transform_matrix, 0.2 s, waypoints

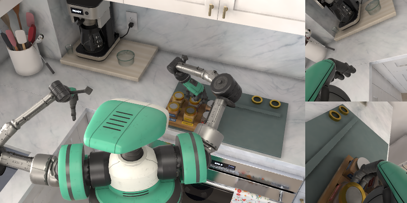R 511 -325 89, 0 1 -100, -44 -90 -1, 46, tips 13 15 124, 25 76 125, 6 77 125, -11 43 56, -22 42 51. L 392 228 221, 0 0 -100, -100 0 0, 96, tips 15 12 123, 21 -106 124, 4 -106 125, -13 -107 122, -28 -104 102. Base. Camera -659 -8 1258, 71 -7 -70, -11 -99 -2
right matrix: 0.899 -0.439 0.004 0.511 -0.439 -0.899 0.010 -0.325 0.000 -0.011 -1.000 0.089; gripper: 0.046; thumb: 0.013 0.015 0.124; index: 0.025 0.076 0.125; middle: 0.006 0.077 0.125; ring: -0.011 0.043 0.056; little: -0.022 0.042 0.051
left matrix: 0.001 -1.000 -0.001 0.392 -1.000 -0.001 -0.001 0.228 0.001 0.001 -1.000 0.221; gripper: 0.096; thumb: 0.015 0.012 0.123; index: 0.021 -0.106 0.124; middle: 0.004 -0.106 0.125; ring: -0.013 -0.107 0.122; little: -0.028 -0.104 0.102
base: 0.000 0.000 0.000

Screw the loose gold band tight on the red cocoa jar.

right matrix: 0.894 -0.449 0.000 0.510 -0.449 -0.894 0.013 -0.325 -0.006 -0.012 -1.000 0.089; gripper: 0.031; thumb: 0.021 0.029 0.122; index: 0.023 0.070 0.124; middle: 0.006 0.071 0.124; ring: -0.010 0.043 0.056; little: -0.021 0.041 0.052
left matrix: 0.001 -1.000 -0.001 0.392 -1.000 -0.001 -0.001 0.228 0.001 0.001 -1.000 0.222
